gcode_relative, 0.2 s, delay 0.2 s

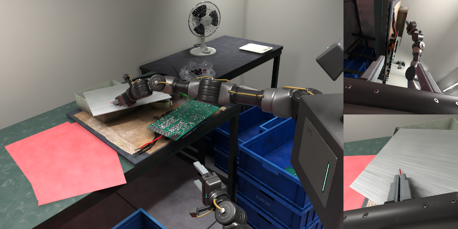R 834 -640 104, 74 -45 -50, -52 -85 0, 2. L 464 -122 66, 42 -91 1, 0 0 100, 70. Camera 497 721 772, 4 -87 -48, -100 -2 -6

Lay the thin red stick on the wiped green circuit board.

T1 G91 G1 X-2.8 Y0.5 Z10.1 A0.0 B0.0 C0.0 S0.3
